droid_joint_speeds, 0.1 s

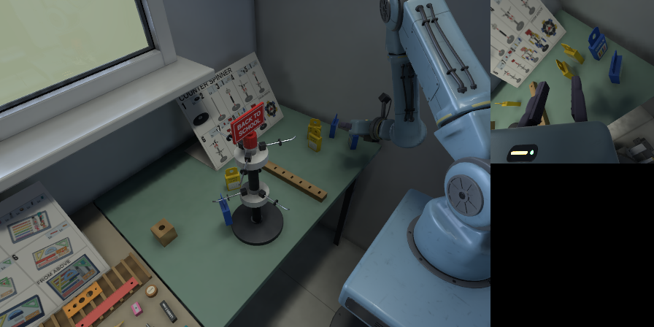R joints 38 58 -15 138 116 103 -7, 425 -301 155, 87 -27 -41, -41 -85 -33, 37. Torso joints 574. Base. Camera 126 475 738, 54 -49 -69, -73 -68 -8

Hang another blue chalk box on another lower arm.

[-0.24, 0.57, 0.12, -0.14, 1.17, 0.91, -0.81, 0.48, 0.000, 0.000, 0.000, 0.00]
